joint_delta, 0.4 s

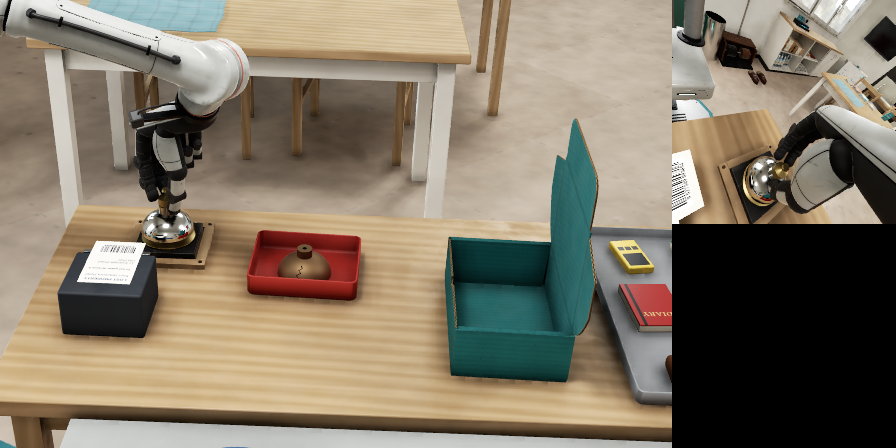R joints -9 20 89 -4 111 -160, 513 180 98, -1 0 -100, -61 79 1, 31, tips 22 40 177, 33 92 178, 9 93 178, -14 57 94, -30 55 85. Torso joints 369. Base. Camera 864 -1222 887, -5 86 -51, 100 7 3

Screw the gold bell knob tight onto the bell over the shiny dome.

R502496506511488518489t499503500i500493500m500491500r500500499l500500500
